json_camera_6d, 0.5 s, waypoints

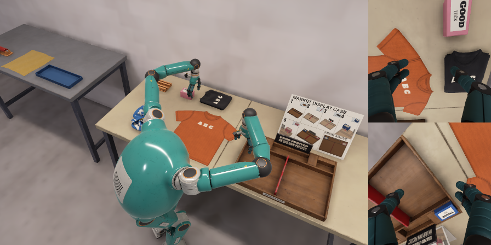R 343 126 1572, 1 71 70, -44 -63 64, 105, tips 0 -62 146, 12 60 147, -12 61 146. L 75 -220 1959, 1 71 70, 60 -57 56, 84, tips 0 51 146, 12 -50 147, -12 -50 147. Base. Camera 2176, -1 -71 -71
{"right": {"position": [0.343, 0.126, 1.572], "rotation": [-0.898, 0.317, -0.304, -0.439, -0.628, 0.643], "gripper": 0.105, "thumb": [0.000, -0.062, 0.146], "index": [0.012, 0.060, 0.147], "middle": [-0.012, 0.061, 0.146]}, "left": {"position": [0.075, -0.220, 1.959], "rotation": [-0.801, -0.415, 0.431, 0.599, -0.569, 0.563], "gripper": 0.084, "thumb": [0.000, 0.051, 0.146], "index": [0.012, -0.050, 0.147], "middle": [-0.012, -0.050, 0.147]}, "base": [0.000, 0.000, 0.000]}

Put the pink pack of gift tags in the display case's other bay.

{"right": {"position": [0.343, 0.126, 1.572], "rotation": [-0.899, 0.316, -0.304, -0.439, -0.628, 0.643], "gripper": 0.105, "thumb": [0.000, -0.061, 0.145], "index": [0.012, 0.060, 0.147], "middle": [-0.012, 0.061, 0.146]}, "left": {"position": [0.025, -0.287, 2.078], "rotation": [-0.870, -0.348, 0.350, 0.493, -0.619, 0.611], "gripper": 0.084, "thumb": [0.000, 0.052, 0.146], "index": [0.012, -0.050, 0.147], "middle": [-0.012, -0.050, 0.147]}, "base": [0.000, 0.000, 0.000]}
